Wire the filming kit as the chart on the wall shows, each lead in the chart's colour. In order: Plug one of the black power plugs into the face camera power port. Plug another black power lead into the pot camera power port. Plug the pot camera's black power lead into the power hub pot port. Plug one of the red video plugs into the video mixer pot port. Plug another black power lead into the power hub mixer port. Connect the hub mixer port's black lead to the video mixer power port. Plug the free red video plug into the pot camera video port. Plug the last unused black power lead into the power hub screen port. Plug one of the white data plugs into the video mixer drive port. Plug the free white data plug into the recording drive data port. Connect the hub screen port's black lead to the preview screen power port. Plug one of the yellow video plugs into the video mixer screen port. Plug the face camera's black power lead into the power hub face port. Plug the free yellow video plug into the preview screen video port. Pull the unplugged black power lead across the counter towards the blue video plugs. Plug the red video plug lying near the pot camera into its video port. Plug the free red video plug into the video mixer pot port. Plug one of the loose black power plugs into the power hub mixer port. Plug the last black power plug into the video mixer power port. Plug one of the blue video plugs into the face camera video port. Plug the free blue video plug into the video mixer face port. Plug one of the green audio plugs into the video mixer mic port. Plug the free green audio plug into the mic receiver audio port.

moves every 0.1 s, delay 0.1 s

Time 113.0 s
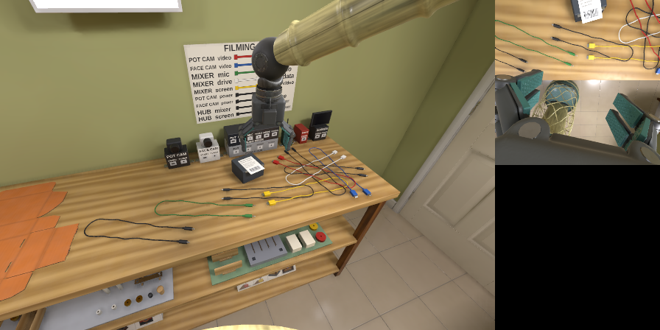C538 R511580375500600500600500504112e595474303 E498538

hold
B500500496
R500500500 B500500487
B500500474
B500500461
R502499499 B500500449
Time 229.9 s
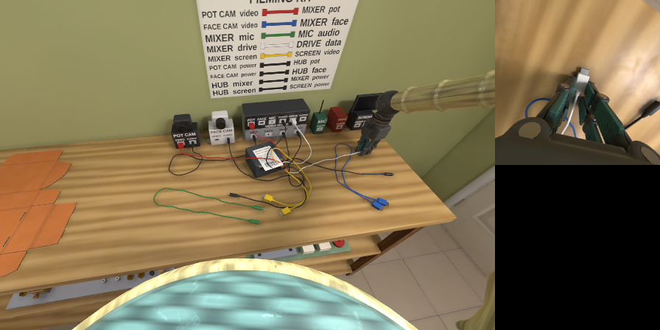C548 R626651412503600501535500406017e646526312 E503548

R487479513500461500500e503505499
R487487517500453500500e502510504
R487494517500452500500e501514508
R487498517500451500500e500516509
R487500516500452500500e499516510
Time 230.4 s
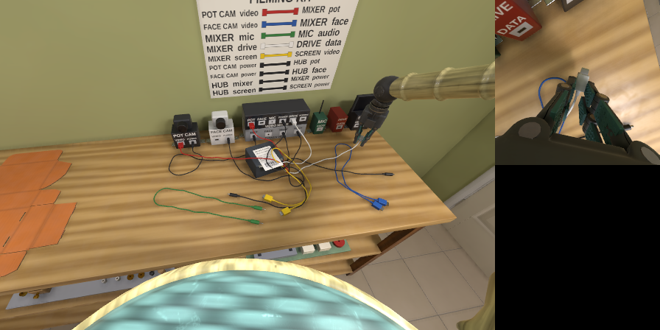C548 R620643419501600503590500457017e647531314 E503548

R488504516500458500500e497516511
R490508515500466500500e496515511
R493510514501480500500
R496509513501492500500
R497505508
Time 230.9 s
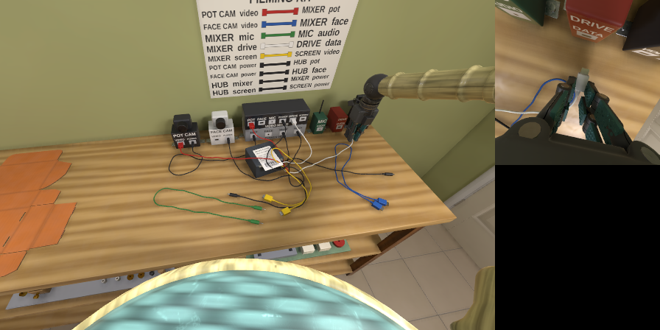C548 R615647428499600503599500515017e644539321 E503548

R499501503
hold
hold
hold
hold
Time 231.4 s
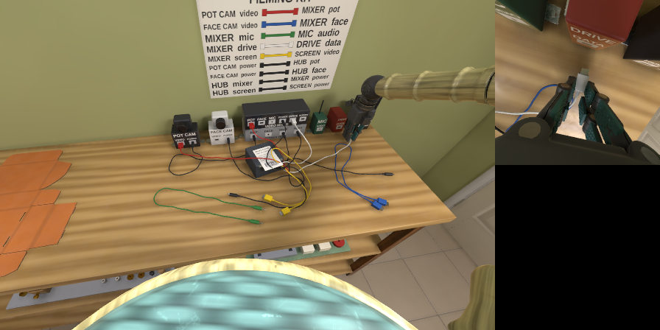C548 R615648429499600503599500516017e643539322 E503548

hold
hold
hold
R496500505
R493500510
R492500511
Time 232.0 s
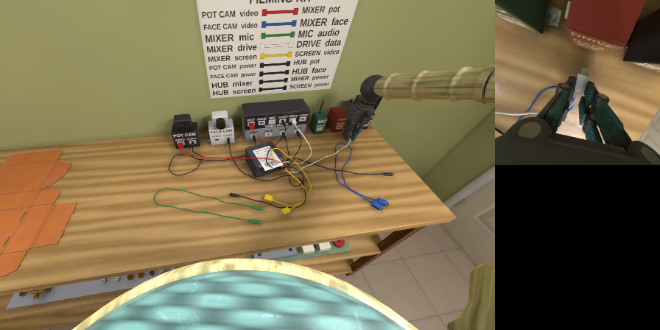C548 R613648431499600503599500516017e641539324 E503548

R494499511
R496499509
R498499507
R498499505
R498499505
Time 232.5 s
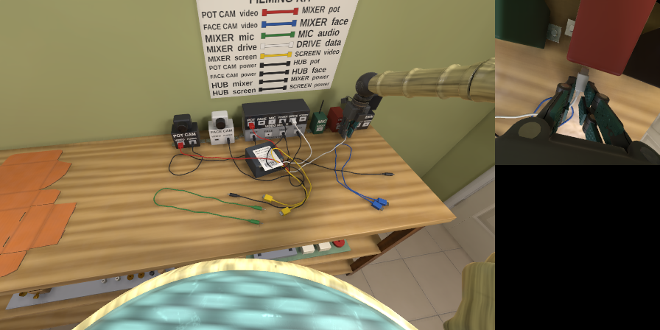C548 R612648436499600503599500516017e638540327 E503548

R499499504
R499499504
R499499504
R498500505
R498500507
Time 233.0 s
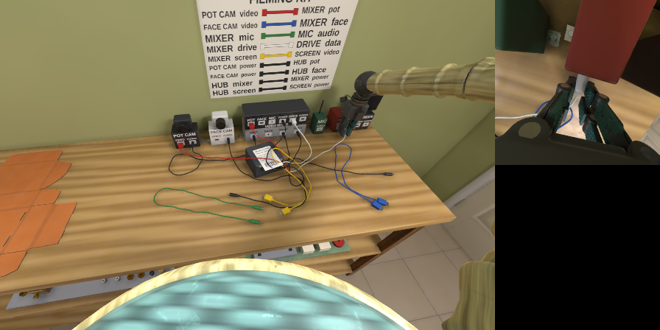C548 R611648438499600502599501517017e637541329 E503548

R499500507
R499500508e498505503
R499500509
hold
hold
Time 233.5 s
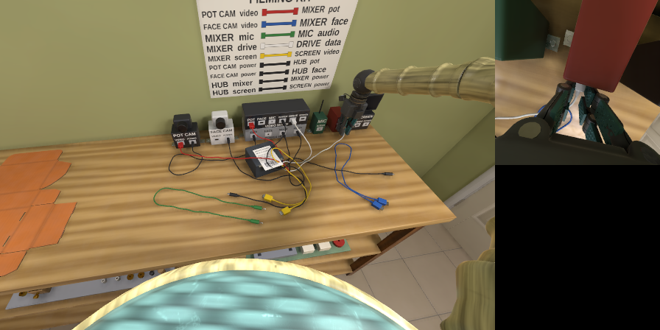C548 R611648440499600502599501517017e636542331 E503548

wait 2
R500500502
R500500499
R500500498
R500500498
hold
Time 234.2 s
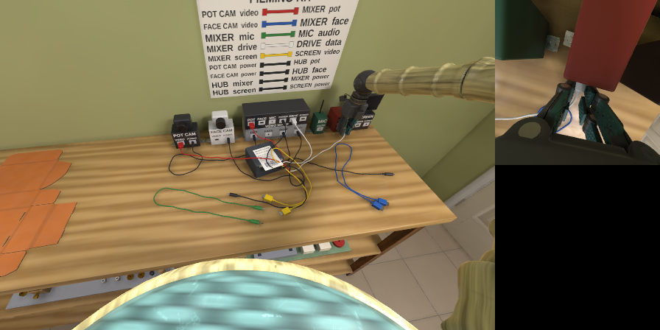C548 R611648439499600503599500516017e636541329 E503548

hold
R500499498500500500525
hold
hold
hold
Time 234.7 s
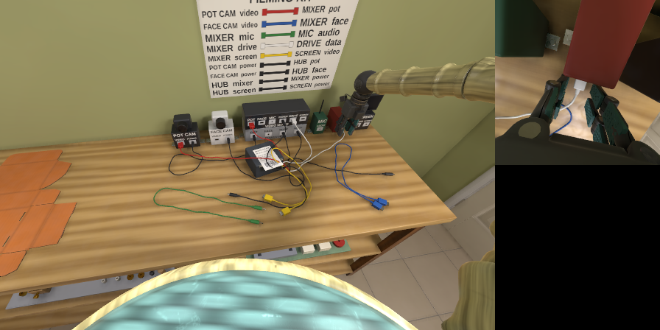C548 R611648439499600503599500516042e637541329 E503548

R500494496499501500500
R501484490499503500500
R505474480500511500500
R510469467500524500500e520473469
R516469457500535500500e524470461
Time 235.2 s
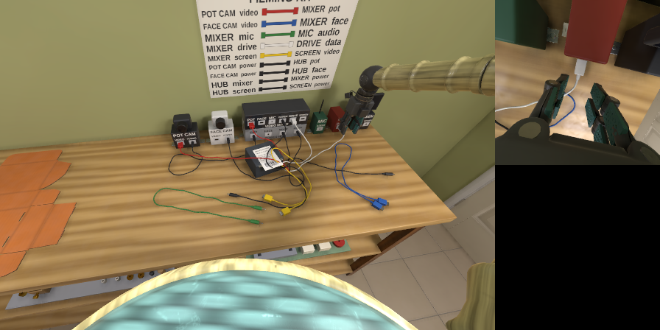C548 R614638430500600503600500497042e642533320 E503548

R519474452500543500500e524470457
R520481449500547500500e522473457
R520489448499548500500e519477458
R521496447499548500500e517480459
R522501446499550500500e516483460
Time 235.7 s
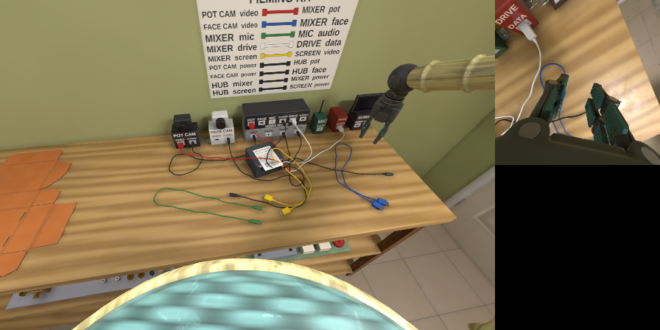C548 R625630403503600503563501423042e654519297 E503548

R521503447499549500500e514485461
R518506451499544500500e512488465
R515507459499537500500e509491472
R512506469498529500500e505493480
R508505479499520500500
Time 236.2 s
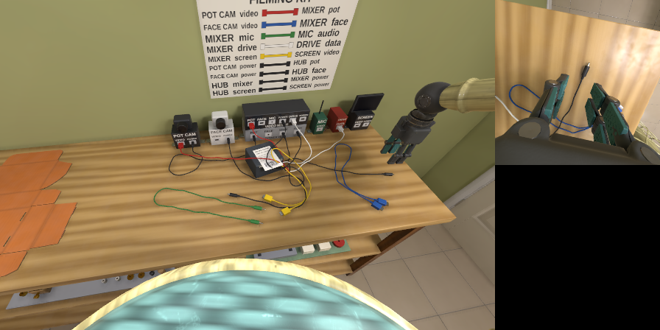C548 R635633379503600500493501400042e660513279 E503548

R503503491499509500500
hold
R499500500
hold
R500504500500499500491
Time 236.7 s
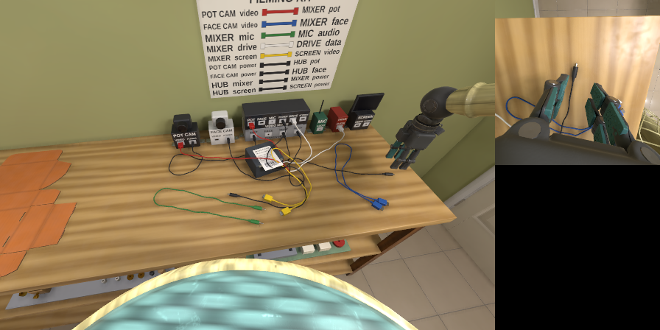C548 R636633377503600499485500401042e660513278 E503548

R500513502500498500500
R500522504500497500500e500510513
R500529506500496500500e501514516
R500532505500496500500e500515517
R500529503e499512515
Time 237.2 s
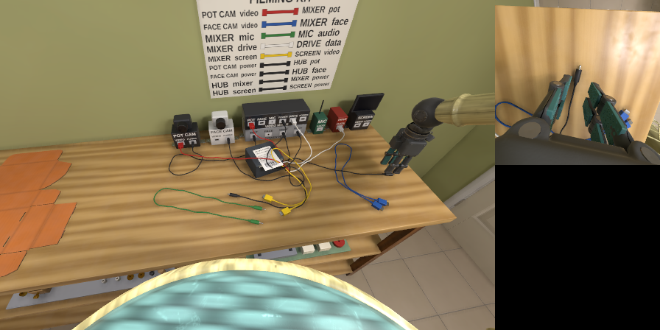C548 R636646379503600499491499400033e660518285 E503548

R500523502501498500500e500510511
R499517500e500507507
R499510499e500505504
R499504500e500502502
Re500501501
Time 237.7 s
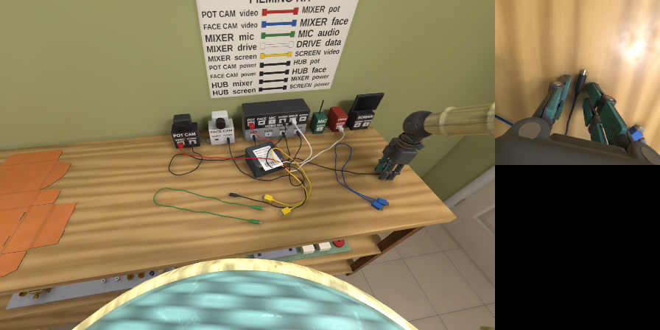C548 R636654380503600500493500400033e660521289 E503548

hold
hold
R500501500500500499490
R500501500500500499490
R499501500500500500490
R499501500500500500490
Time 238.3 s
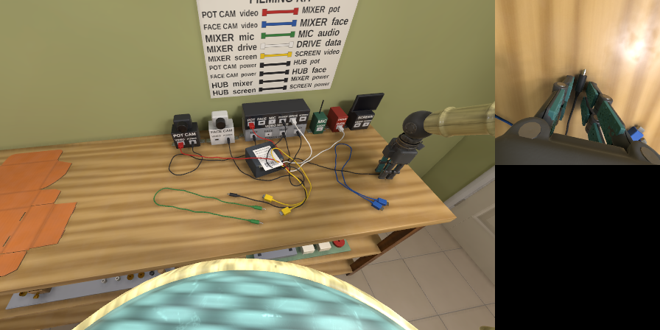C548 R636654380503600500493500400023e660521289 E503548

R500501500500500500490
R500501500500500499487
hold
hold
hold
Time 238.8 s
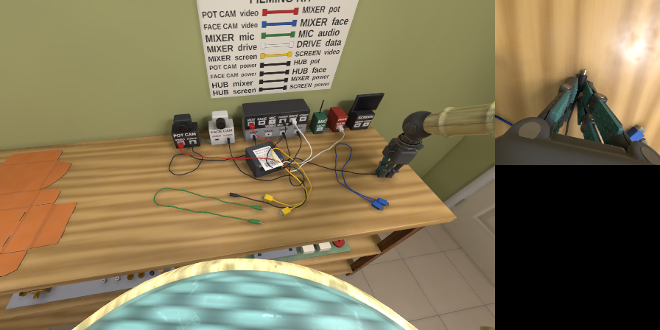C548 R636654380504600500493500400012e660521289 E503548

hold
R499488502500498500500
R499476507500493500500e501494493
R503469521500479500500e502501498
R508472535500465500500e503512506
